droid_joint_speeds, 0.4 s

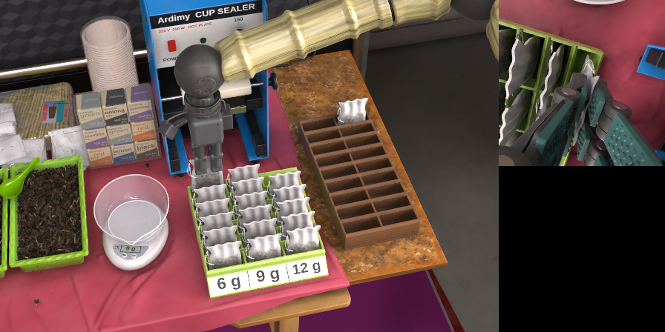R joints 117 36 56 88 112 76 2, 830 -223 121, 1 -1 -100, 66 -75 1, 5. Torso joints 424. Base. Camera 235 641 1274, 34 -58 -74, -88 -48 -2

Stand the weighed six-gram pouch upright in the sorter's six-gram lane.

[-0.06, 0.00, -0.03, 0.01, -0.04, -0.08, 0.02, 0.97, 0.000, 0.000, 0.000, 0.000]
